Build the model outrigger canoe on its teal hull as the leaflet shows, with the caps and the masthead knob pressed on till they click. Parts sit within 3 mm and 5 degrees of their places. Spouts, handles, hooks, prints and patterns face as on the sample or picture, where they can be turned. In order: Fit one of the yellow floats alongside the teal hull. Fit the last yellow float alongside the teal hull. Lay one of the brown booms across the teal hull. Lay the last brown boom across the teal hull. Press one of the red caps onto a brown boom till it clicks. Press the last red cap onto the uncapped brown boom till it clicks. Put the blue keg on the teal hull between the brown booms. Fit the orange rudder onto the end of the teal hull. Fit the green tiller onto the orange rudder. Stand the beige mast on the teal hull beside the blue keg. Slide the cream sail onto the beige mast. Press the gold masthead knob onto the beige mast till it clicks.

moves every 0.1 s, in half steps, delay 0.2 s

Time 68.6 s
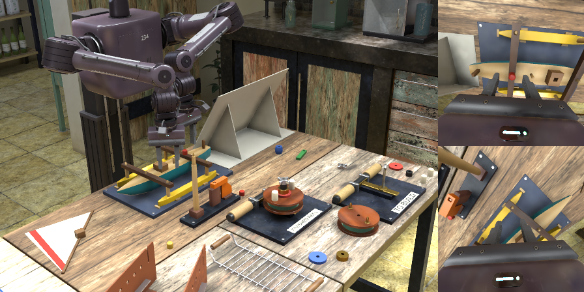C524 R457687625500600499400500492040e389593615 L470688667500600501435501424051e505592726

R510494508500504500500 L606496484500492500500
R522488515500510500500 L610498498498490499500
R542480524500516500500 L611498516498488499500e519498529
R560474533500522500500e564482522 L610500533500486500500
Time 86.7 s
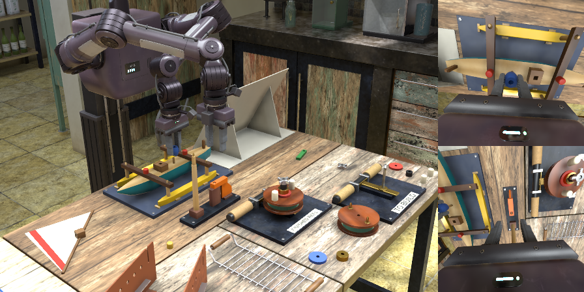C524 R495667616500600500576500435040e423580638 L458691658501600500435501424026e493589715

L499498504500500500500
hold
hold
L501498503
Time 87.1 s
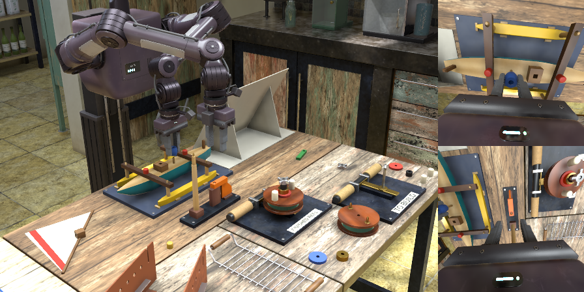C524 R495667616500600500576500435040e423580638 L457691658501600500435501424026e493589715

hold
hold
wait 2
R496500505 L500498504
hold
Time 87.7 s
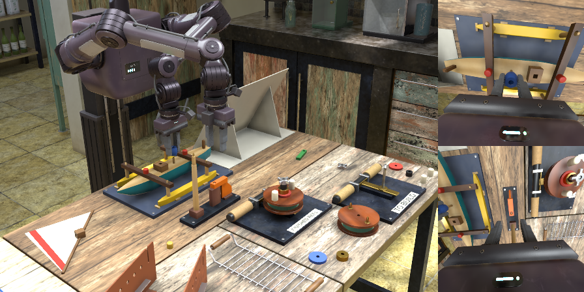C524 R495667616500600500576500435040e423580638 L457691658501600500435501424026e493589715

hold
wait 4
L499502502
L499504502499502502500
L499508502
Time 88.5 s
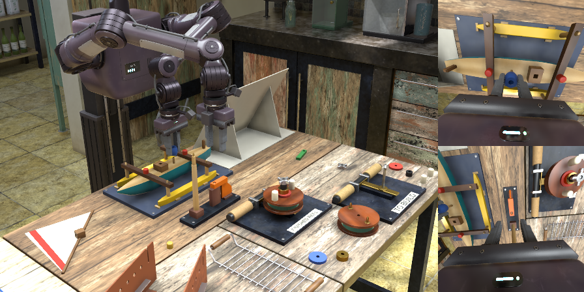C524 R495667616500600500576500435040e423580638 L457691658501600500435501424026e493589715

L499510502
L499510502
L499508502
L499510504
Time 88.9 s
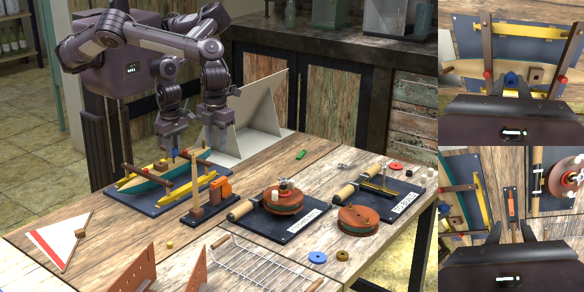C524 R495667616500600500576500435040e423580638 L457693658500600500434500425026e493591715

L499510504
L501510503
L501510503
L499510502
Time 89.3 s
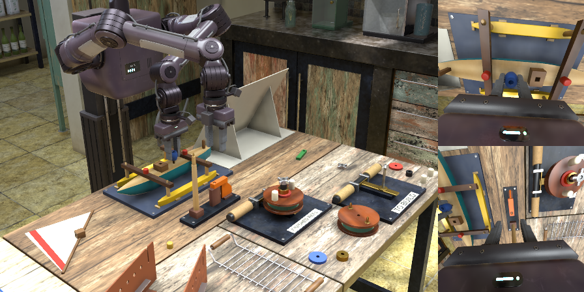C524 R495667616500600500576500435040e423580638 L457695658500600500434500425026e493592714

L499508502
L499510502
L499510504
L499508504
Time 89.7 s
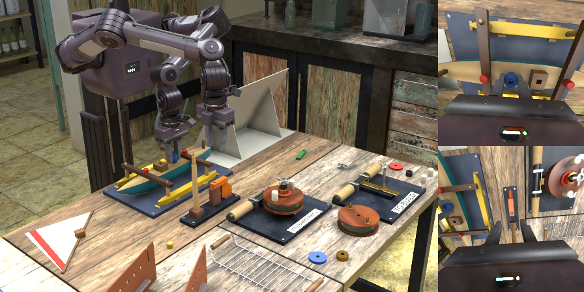C524 R495667616500600500576500435040e423580638 L457698658500600500434500425026e493593714

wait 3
L501502503500500500515
L501500503
hold
hold
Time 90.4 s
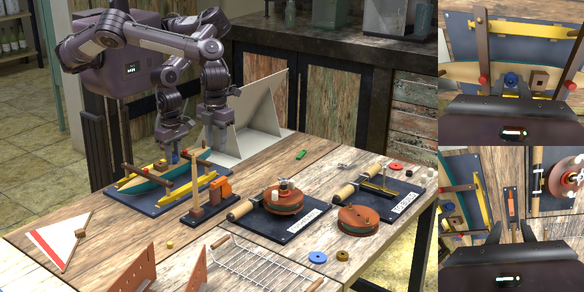C524 R495668616500600500576500435040e423580638 L457699658500600500434500425026e493594713

L499498504
hold
hold
hold
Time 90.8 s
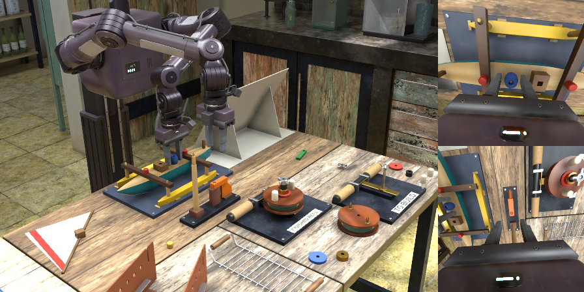C524 R495668616500600500576500435040e423580638 L457699658500600500434500425041e493594713

R499510502 L499492502
R499524502 L499482502500500500460
R499542504e509538486 L500470504
R499558504e509550482 L502458507
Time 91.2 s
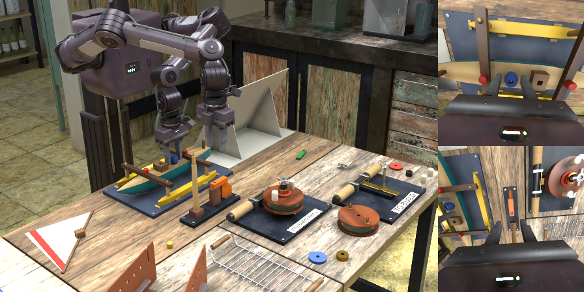C524 R495669616500600500576500435040e423581637 L457698658500600500434500425041e493593714

R499564502e513550488 L508452518499502497500
R501560503 L516454536498506495500
R500546504 L526460561497512490500
R500530506 L538468581498516489500
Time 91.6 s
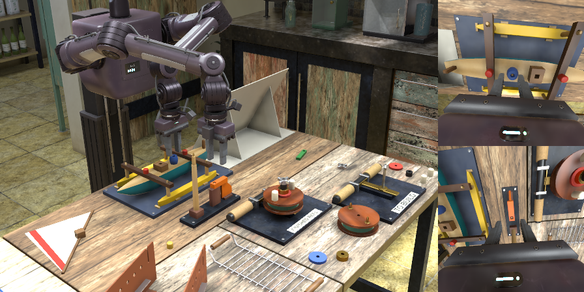C524 R495680616500600500576500434040e424589634 L458690660501600500434501425023e494589716

R498512506 L547480590497518486500
R499504504501500498500 L555492593497520484500
L554504584499518485500
R497498501 L549510568499516487500
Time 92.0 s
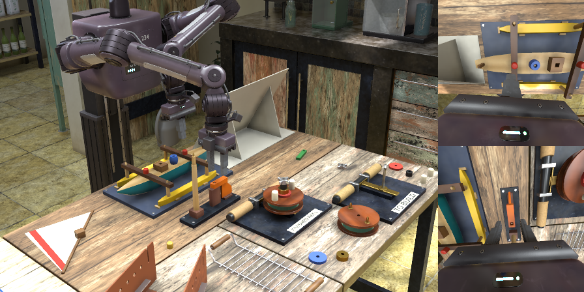C524 R495688616500600500576500435040e425593633 L467683678511599496425506434000e504580732

L538512546499512491500
L525510529500506494500
L512506513
hold
